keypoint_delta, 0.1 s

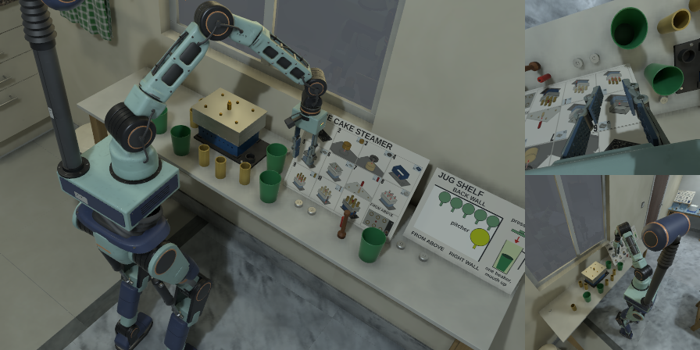R 206 1137 1305, -1 100 0, -80 0 60, 40. Base. Camera 1308, 4 69 72, 100 -6 0

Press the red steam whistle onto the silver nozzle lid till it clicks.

R536512463501500500501500500
